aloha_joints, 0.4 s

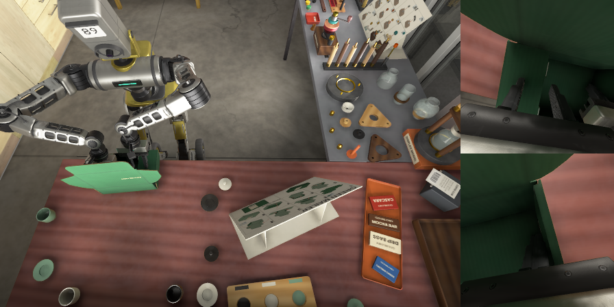R joints 105 38 -123 126 -123 72 -83, 422 -159 21, 45 -11 -89, -4 -99 10, 0. L joints 117 19 -112 114 88 -65 95, 412 18 109, 33 -7 -94, -1 -100 7, 45. Torso joints 304. Base. Camera 865 390 1014, -46 2 -89, 8 100 -3
[2.046, 0.329, -1.963, 1.994, 1.544, -1.131, 1.660, 0.41, 1.834, 0.665, -2.141, 2.198, -2.139, 1.248, -1.441, 0.00, 0.304, 0.000, 0.000, 0.000]

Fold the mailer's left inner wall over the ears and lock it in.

[1.993, 0.286, -2.060, 2.056, 1.215, -1.019, 1.884, 0.00, 1.809, 0.670, -2.159, 2.199, -2.201, 1.233, -1.409, 0.00, 0.302, 0.000, 0.000, 0.000]
